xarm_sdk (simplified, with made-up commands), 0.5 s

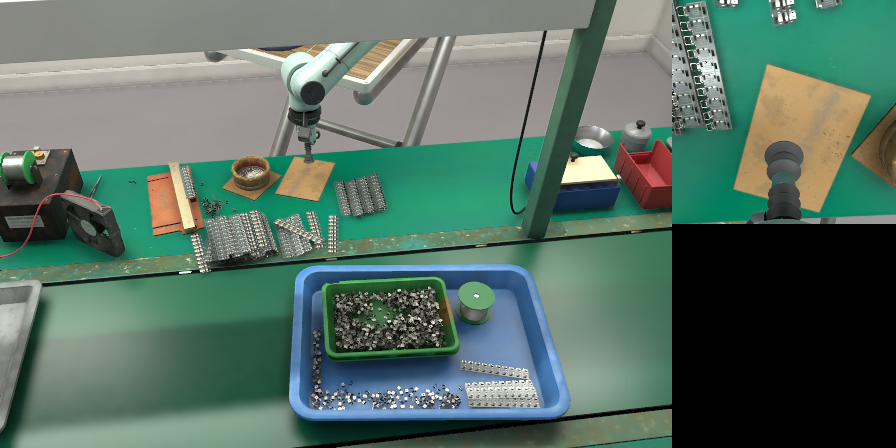R 512 166 74, 14 13 -98, 68 -73 0, 40. Camera 1490 759 956, -64 -34 -69, -47 88 0
arm.set_servo_cartesian([512.5, 165.7, 74.1, 179.7, -10.9, 43.0])
arm.set_gripper_position(850)

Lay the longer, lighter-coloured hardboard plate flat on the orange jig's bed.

arm.set_servo_cartesian([493.7, 146.4, 21.4, 179.8, -1.1, 42.9])
arm.set_gripper_position(0)
